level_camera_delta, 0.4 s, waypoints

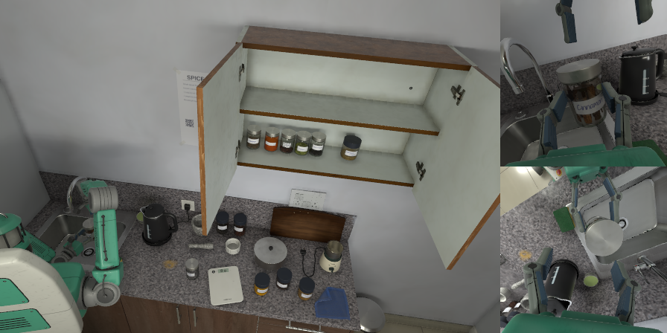R -723 1283 1182, 0 100 0, -71 1 70, 90. L -774 1366 1157, 29 0 96, 96 0 -29, 58. Base. Camera 2448, 4 60 80, 100 -6 0

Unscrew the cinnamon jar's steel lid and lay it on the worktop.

R456532500500511500500 L500500500500500500489 B500501500
